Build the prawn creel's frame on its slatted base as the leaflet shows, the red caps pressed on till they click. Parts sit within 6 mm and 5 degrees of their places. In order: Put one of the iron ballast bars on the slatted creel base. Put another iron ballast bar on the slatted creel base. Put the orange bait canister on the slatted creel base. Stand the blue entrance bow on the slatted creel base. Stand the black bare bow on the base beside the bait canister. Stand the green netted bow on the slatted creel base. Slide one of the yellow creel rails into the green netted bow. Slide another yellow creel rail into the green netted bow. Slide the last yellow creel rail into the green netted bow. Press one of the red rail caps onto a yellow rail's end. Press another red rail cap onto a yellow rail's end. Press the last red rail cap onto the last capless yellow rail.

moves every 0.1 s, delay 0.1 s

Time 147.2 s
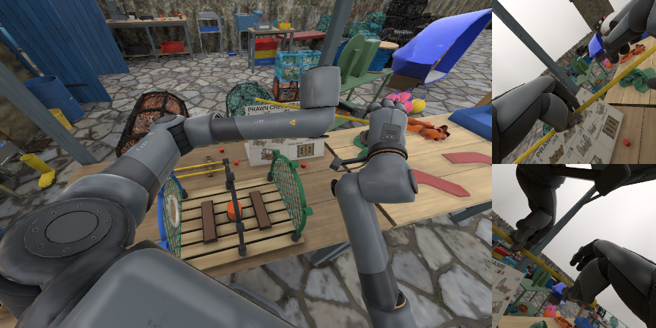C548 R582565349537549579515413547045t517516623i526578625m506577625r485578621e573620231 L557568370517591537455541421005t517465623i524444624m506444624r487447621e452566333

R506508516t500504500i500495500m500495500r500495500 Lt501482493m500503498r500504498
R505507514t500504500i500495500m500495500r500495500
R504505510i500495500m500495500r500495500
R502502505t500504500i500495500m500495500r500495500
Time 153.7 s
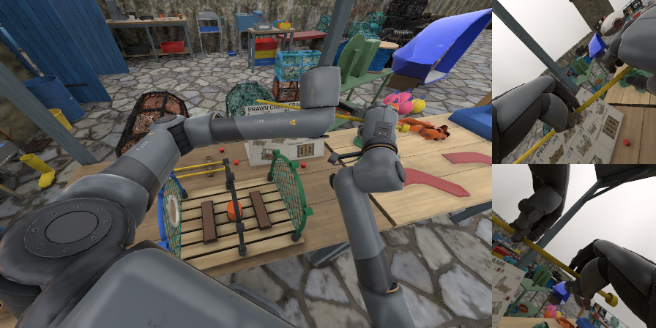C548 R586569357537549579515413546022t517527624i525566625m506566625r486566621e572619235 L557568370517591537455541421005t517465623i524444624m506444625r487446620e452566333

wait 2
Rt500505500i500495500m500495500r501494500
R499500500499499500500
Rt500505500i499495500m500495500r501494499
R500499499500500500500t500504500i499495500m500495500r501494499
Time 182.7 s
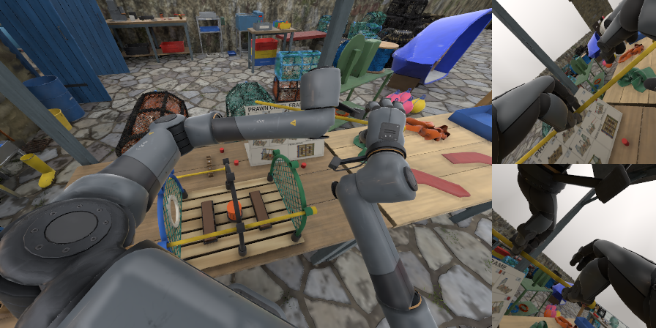C548 R582564349537549579515413547048t517514623i526579625m506579625r485578621e581617231 L558569370517591537455540421004t517465623i524443625m506445624r487448621e452565333

hold
hold
R500500500
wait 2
R502502504500499500500t500503500i500497500m500497500r500497500
R505506509t500509500i499495500m500495500r500495500
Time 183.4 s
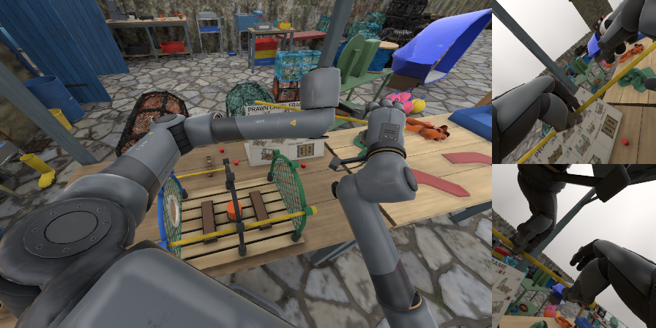C548 R582565349537549579515413547048t517514623i526579625m506578625r485578621e581617231 L558569370517592537455540420004t517465623i524443625m506445624r487448621e452565333

R508509514500499499500t500505500i499495500m500495500
R509510517500499499500t500504500i499494500m500495500r500495500
R508509515500499500500t500503500i499494500m500495500r500495500
R506507511500499500500m500496500r500496500
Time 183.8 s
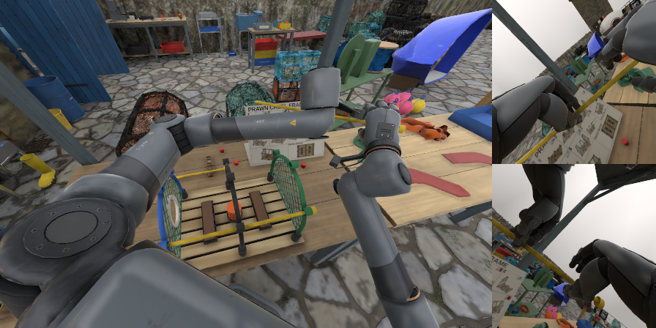C548 R585569356536549580513413548033t517521623i526571625m506571625r485571621e582616233 L558569370517592537455540420004t517465623i524443625m506445624r487448621e452565333

R503503506t500504500
Ri500497499r500499500
Rt500501500i500500499
Rt500501500i500501500
Rt500502500i500498500m500497500r500498500
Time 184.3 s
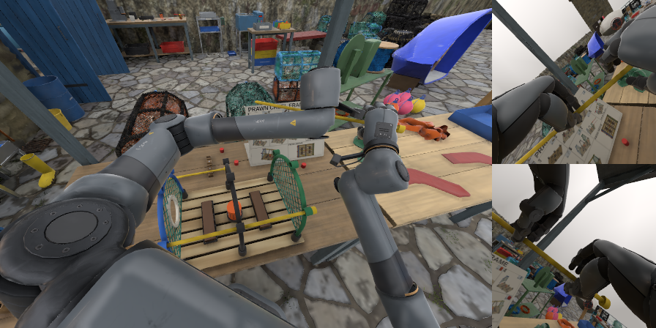C548 R586570358535549580513413547027t517525623i525568624m506569625r485569621e582616233 L558569370517592537455540421004t517465623i524443625m506445624r487448621e452565333

Rt500504500m500495500r500495500
R500500500t500505500i500496500m500495500
Ri500496500m500495500r500495500
Rt500504500m500495500r500495500
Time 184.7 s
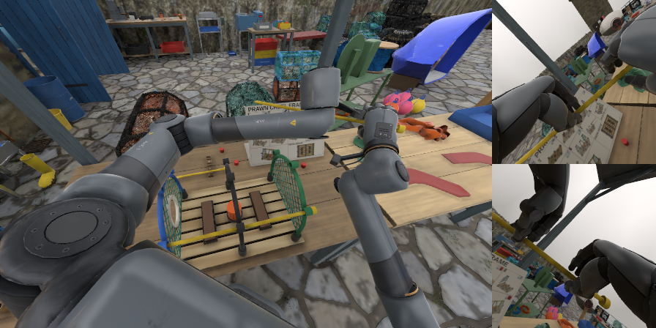C548 R586570358535549580513413548019t517529624i525565624m506564625r486565621e582616233 L558569370517592537455540420004t517465623i524443625m506445624r487448621e452565333

Rt500504500i500496500m500495500r500495500
Rt500504500i500496500m500495500r500495500 Lt501481493
Rt500504500i500496500m500495500r500495500
Rt499504500i500496500m500495500r500495500
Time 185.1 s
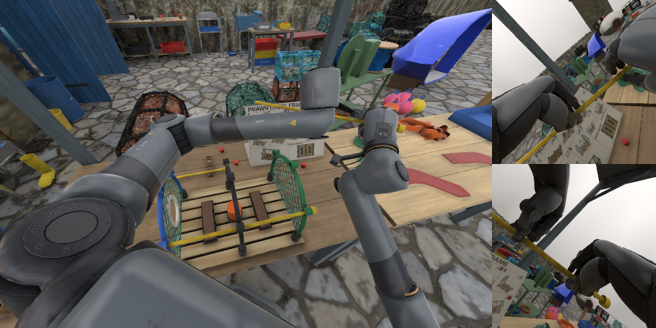C548 R586570358535549580513413548009t517533624i525560624m506558625r486558621e582616233 L558569370517592537455540420004t517465623i524443625m506445624r487448621e452565333

Rt499500500i500496500m500499500r500495500
Ri500496500r500495500
Rt500506499i500499500m500497499r500499500
Rt501515496i500496498m500495498r500498499
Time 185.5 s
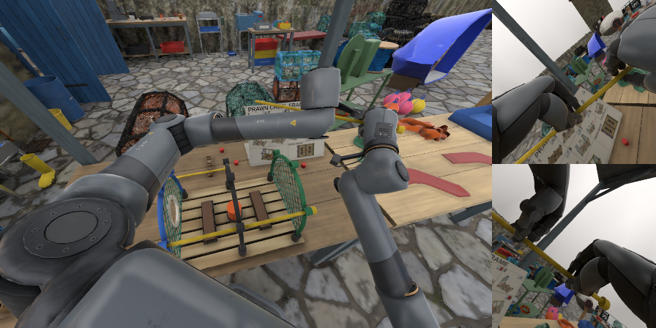C548 R586570358535549580513413548008t517532624i524556625m506556625r487554622e582616233 L558569370517592537455540421004t517465623i524443625m506445624r487448621e452565333

Rt502521493i499493497m500494498r500497499
Rt503522492i499491496m500493497r500496498
Ri499490496
Rm500492496
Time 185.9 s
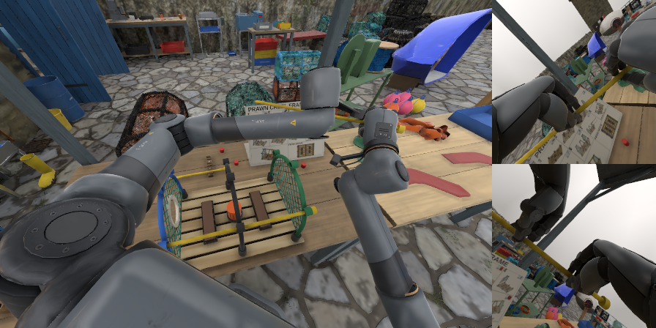C548 R586570358535549580512413548004t517535624i524556624m506555625r487554621e582616233 L558569370517592537455540421004t517465623i524443625m506445624r487448621e452565333

hold
Rm500493497r500497499
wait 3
Lt500491497i500506498m500503499r500501500
L500499500t499500500i500501500m500501500r500501500
Lt500501500i500499500m500499500r500499500
L500499499t500501500i500498500m500498500r500498500
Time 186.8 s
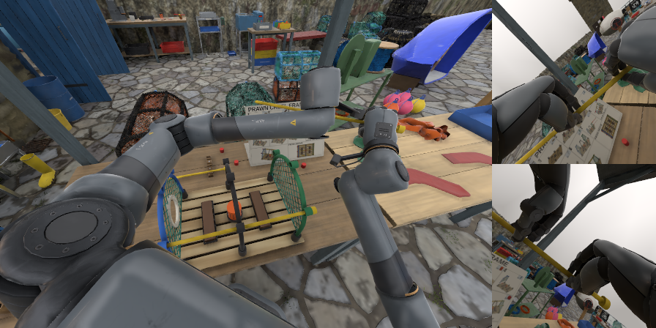C548 R586570358535549580512413548004t517535624i524556624m506555625r487554621e582616233 L558569370517592537455540420007t517467624i524443625m506445625r487448621e452565333

Lt500501500i500497500m500497500r500497500
L499498499t500502500i500497500m500497500r500497500
L498493497t500507500i501492500m500491500r499487500
L497487495t500512500i501487500m500486500r498482500
L496479492t500516500i502484500m500482500r498480500
